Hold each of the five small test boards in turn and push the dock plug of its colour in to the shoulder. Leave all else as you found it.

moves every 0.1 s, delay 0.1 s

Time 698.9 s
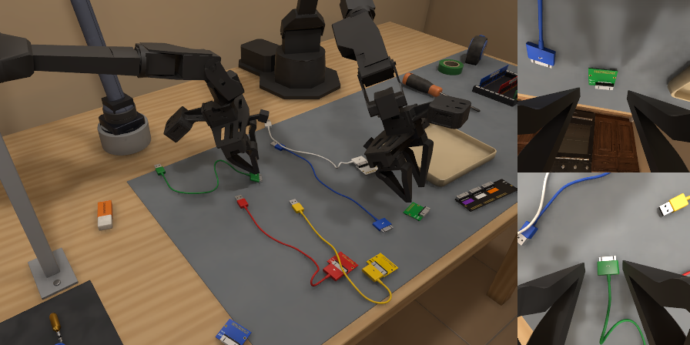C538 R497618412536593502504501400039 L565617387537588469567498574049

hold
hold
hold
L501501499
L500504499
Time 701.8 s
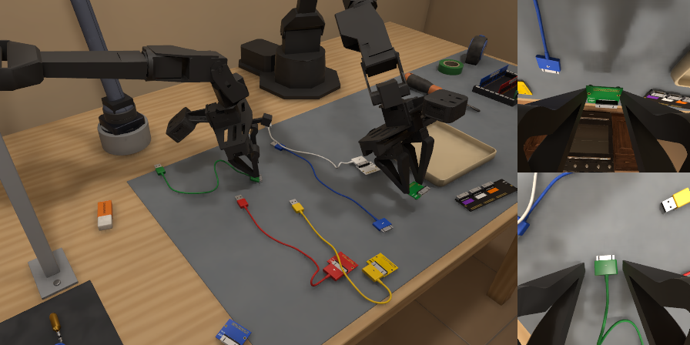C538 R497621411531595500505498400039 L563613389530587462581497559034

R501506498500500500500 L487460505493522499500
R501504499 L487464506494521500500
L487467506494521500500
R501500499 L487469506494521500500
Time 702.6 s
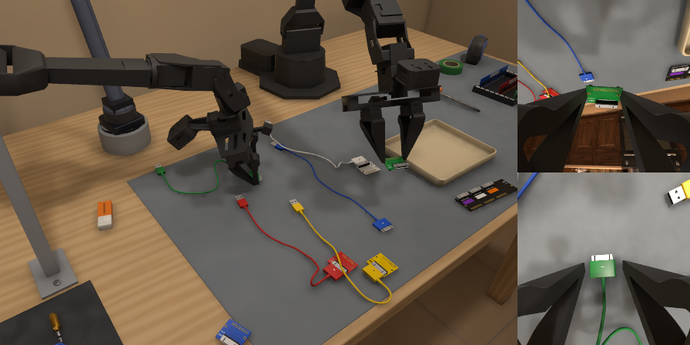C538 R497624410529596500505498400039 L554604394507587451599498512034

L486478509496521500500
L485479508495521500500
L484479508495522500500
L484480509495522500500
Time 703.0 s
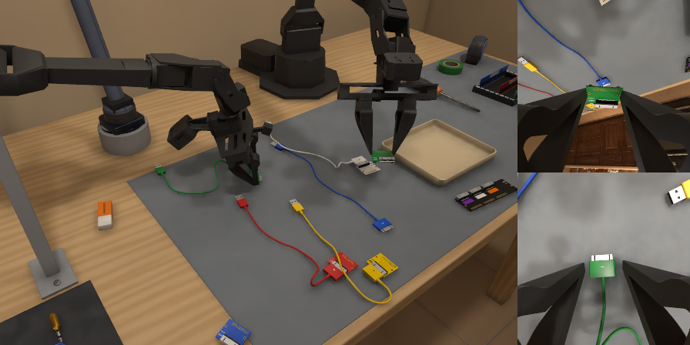C538 R497624410529596500505498400039 L549602397495586450599499487034

L484481509495522500500
L484483510496522500500
L484485510496523500500
L483488510496523500500
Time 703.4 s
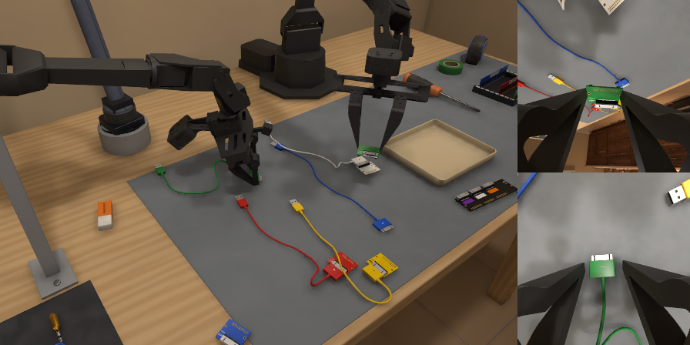C538 R497624410529596500505498400039 L544602400482586452593499463034

L483492509497523500500
L482497509498523501500
L483501508499523501500
L483504507499524501500
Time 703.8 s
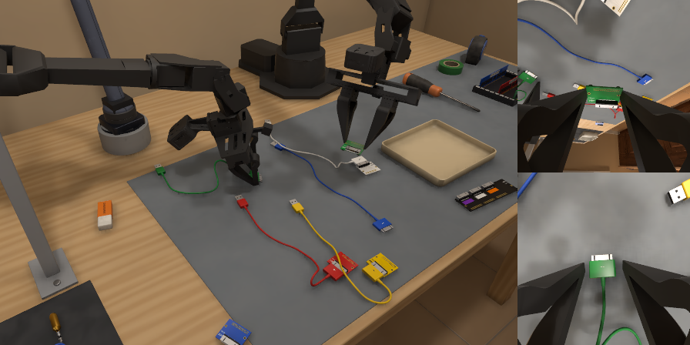C538 R497624410529596500505498400039 L538602403470585458580498440034

L483505506499524501500
L482503504498524501500
L480503504498524500500
L478506504498524500500
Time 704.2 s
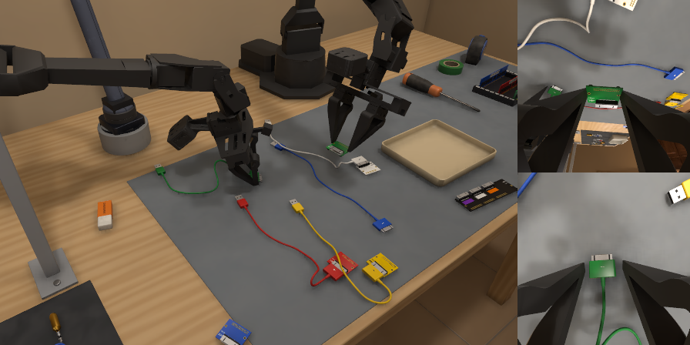C538 R497624410529596500505498400039 L533605406459585467561498421034

L476509505498524500500
L475512505498524501500
L473516505498524501500
L472522505499522501500
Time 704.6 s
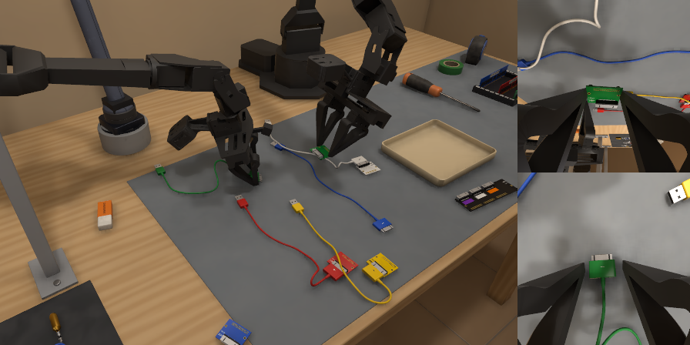C538 R497624410529596500505498400039 L526609409452585478538497408034

L471528506500519500500
L474529504500515500500
L478528503500510500500
L484523501500506500500
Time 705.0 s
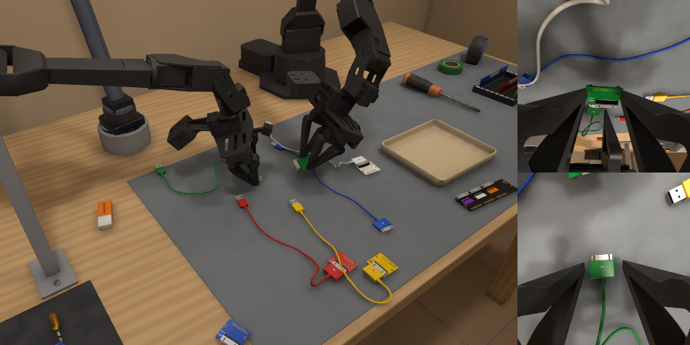C538 R497624410529596500505498400039 L518617410449585488518497402034

L489516500
L493509499
hold
hold
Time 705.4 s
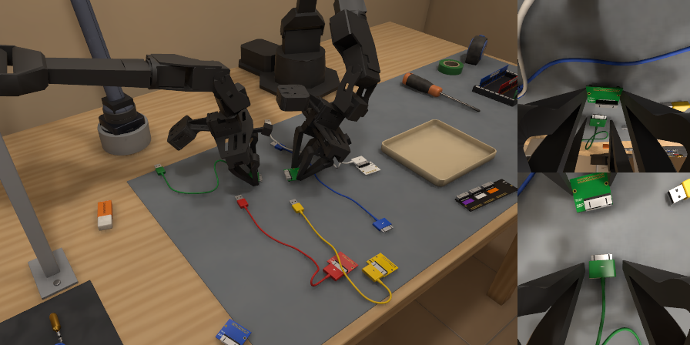C538 R497624410529596500505498400039 L515622411449585490515498401034

L498500500
hold
R503492500501500500500
R504490501
R505489502502500501500
R505489502502500501500
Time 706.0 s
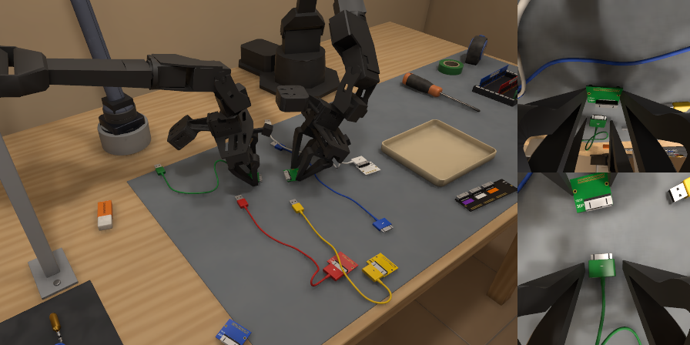C538 R497624410528596500505498400039 L515623411449585490515498401034

hold
hold
hold
R504491501501500498461
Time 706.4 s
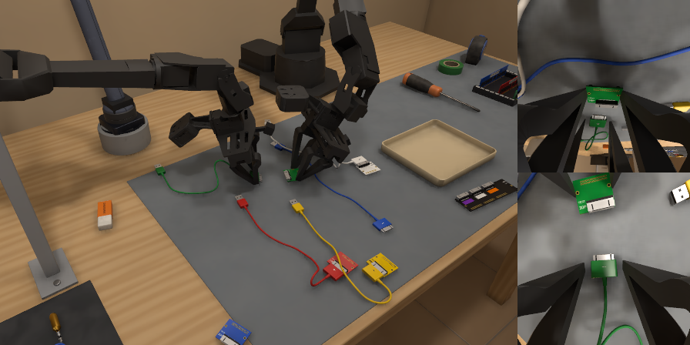C538 R497624411526597500505499400039 L515623411448585490515498401034

hold
hold
hold
hold
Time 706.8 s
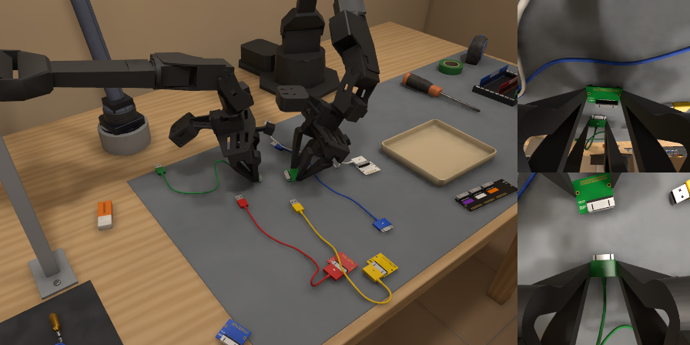C538 R497624411526597500505499400025 L515623411448585490515498401034

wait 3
R508476501502499493500
R512464501503497488500
R517460500503495482500
R520459500504493478500
R522459500505492475500
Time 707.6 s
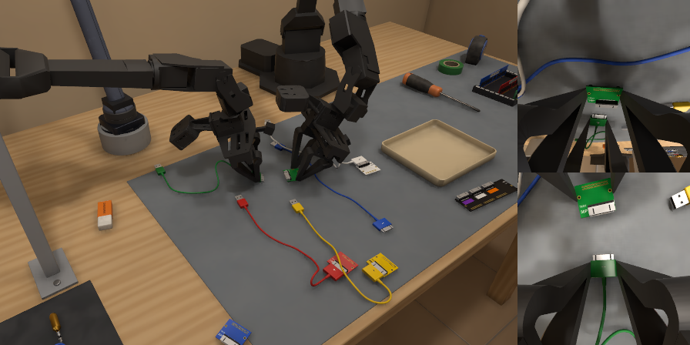C538 R498624411530595501507499400025 L515623411448585490515498401034

R522462501505492475500
R521466501505493476500
R519468501504494478500
R516468502504495482500
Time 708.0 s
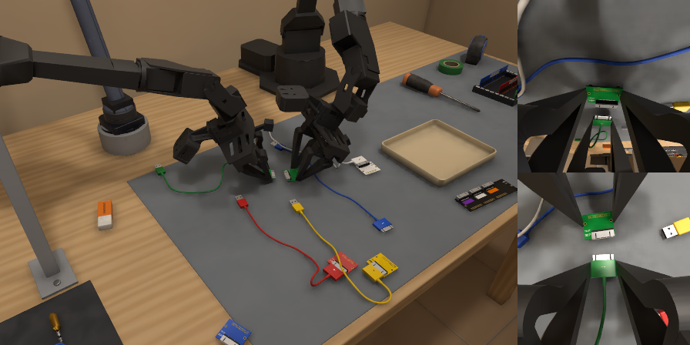C538 R503622411548587507515500401025 L515623411448585490515498401034

R513468502504497486500
hold
R508466501
R507465501503500493500
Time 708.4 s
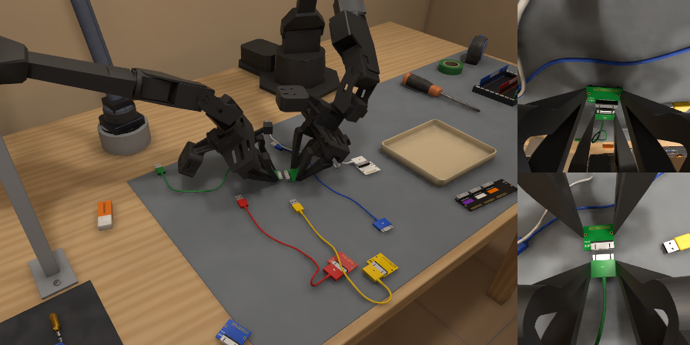C538 R506623411557581511520499402025 L515623411448585490515498401034

hold
R506466501
R506474500502499494500 L499495498498500500500
R506480500501498494500 L500492496497500500500
R507482500501498493500 L500491496
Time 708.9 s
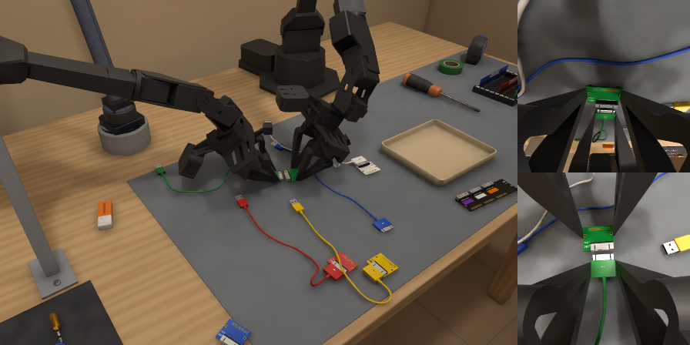C538 R506623411558581511520499402025 L515623411448585490515498401034

R507482501502498493500
R506481501
R506480500 L499491496497501500500
hold
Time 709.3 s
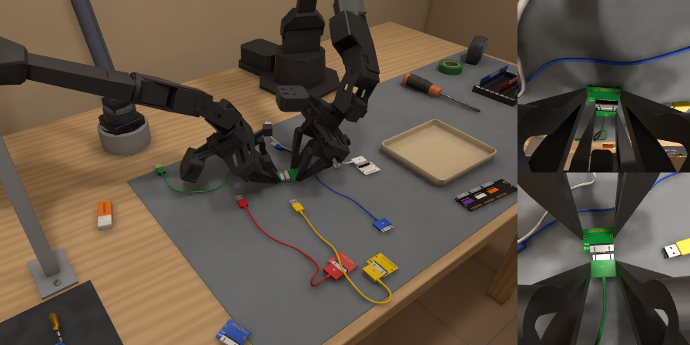C538 R507624411560579512522498402025 L515623411448585490515498401034

R505479500502500496500
hold
R505479501
hold
R504479503 L500491496497500500500
R503478504
R504477505
R504476505502500495500
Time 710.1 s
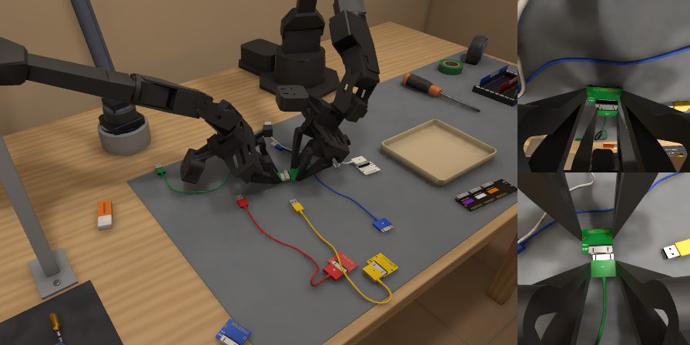C538 R507624411560579513522499402025 L515623411448585490515497401034

R505476505 L499491496
hold
hold
R504477506 L500491495
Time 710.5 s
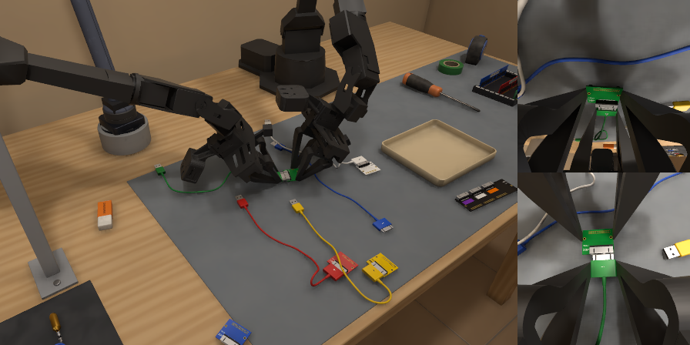C538 R507624411561578512522498402025 L515623411448585490515497401034

R503477507
R505476504503500495500 L498491496
R508474502 L494491497498501500500
R510472502504500494500 L489490497498502500500
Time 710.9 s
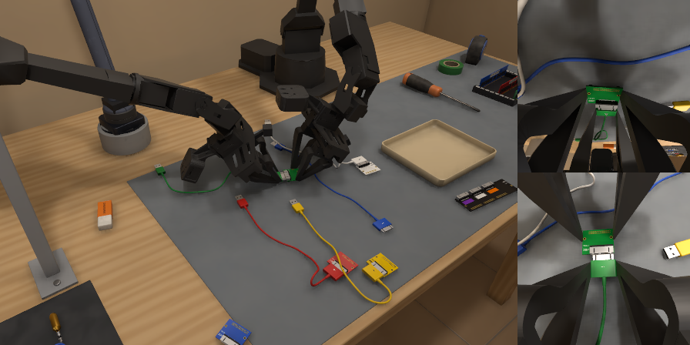C538 R507624411561578512521499402025 L515623411448585490515497401034

R511470503504499493500 L484490498498504501500
R511469505504499492500 L483489497497504501500
R511468506 L482489497
R511469503 L481489497
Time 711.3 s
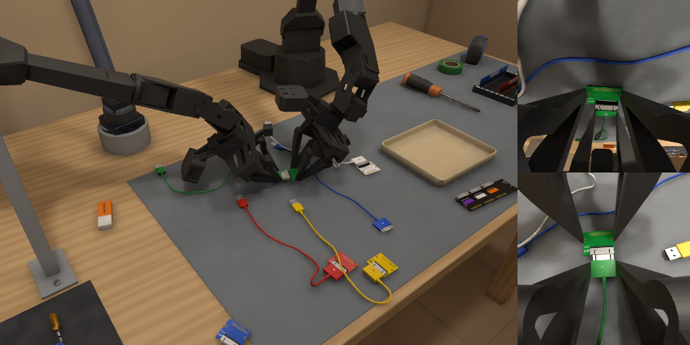C538 R507623411561578513522500402025 L515623411449585490514497401034

R511469500 L480490498
R512469499503500493500
L480490498497505502500
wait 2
R508479499501501498500 L490490497497502501500
R504488500499501503500 L498491496497500500500
R503489500498501506500 L500491495497499500500
R503490501499501505500
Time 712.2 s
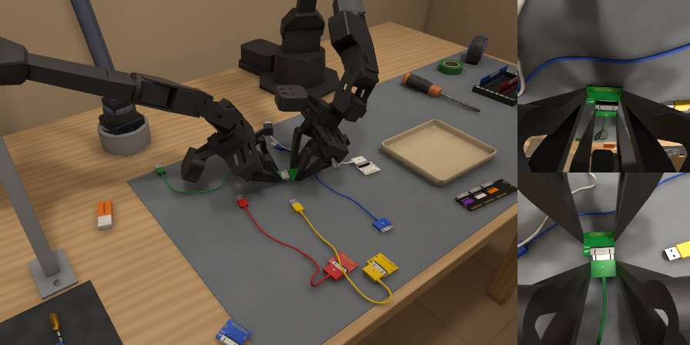C538 R507623411560579513522499402025 L514622411448585490514497401034

R503490501499501504500 L502491496
hold
hold
hold
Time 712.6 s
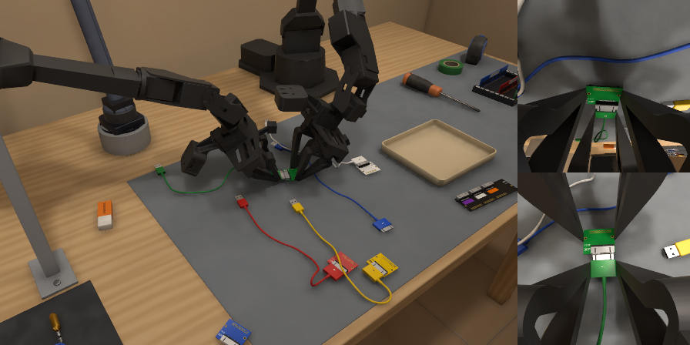C538 R507623411554583510521498402025 L515622410448585490514497401034

R506489500501500499500 L498491496497500500500
R509488499 L495491497497501500500
R510487500501500498500 L490491497497502501500
R512485501502501496500 L486490497497503501500
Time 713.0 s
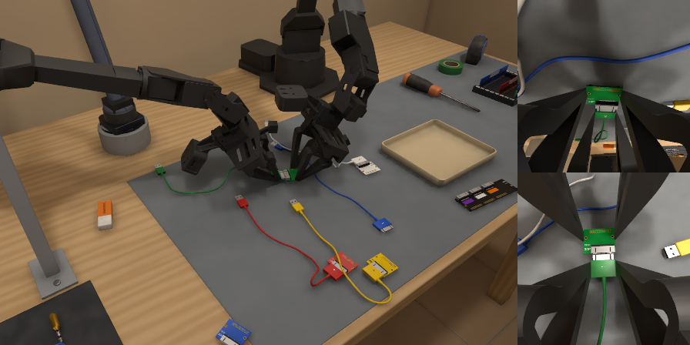C538 R507623411553584510521498402025 L515622410448585490515497401034

R514485492502502496500 L482490499498505502500
R517485484502504496500 L479490501
R516484487502503496500
R514484492502502495500 L480490500
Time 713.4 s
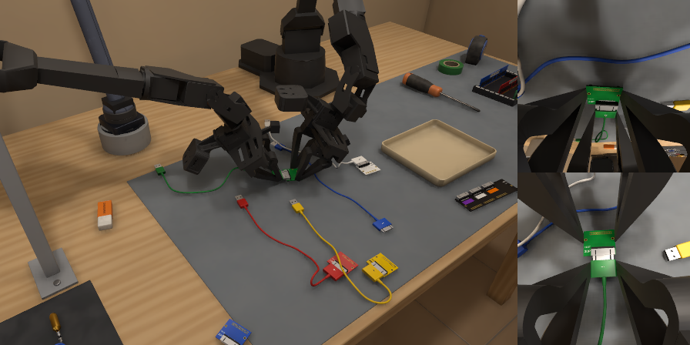C538 R507623411553584510521499402025 L515623411449585490514497401034

R514483493
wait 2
R511485495501502496500 L485490498498503502500
R510486497 L488490497498502501500
L486490497498503501500
R512485496 L483490498498504502500
R514484494502502495500 L478489499498505502500
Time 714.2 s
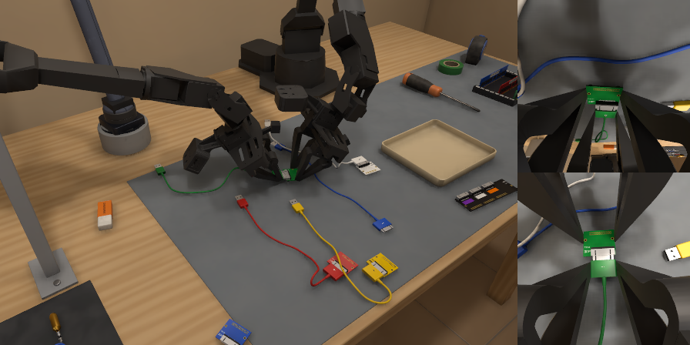C538 R507623411553584510521499402025 L515623411449585490514497401034

R517483492502502494500 L474489500498506502500
R518482491 L471488500498507503500
R520482490 L470488501
hold
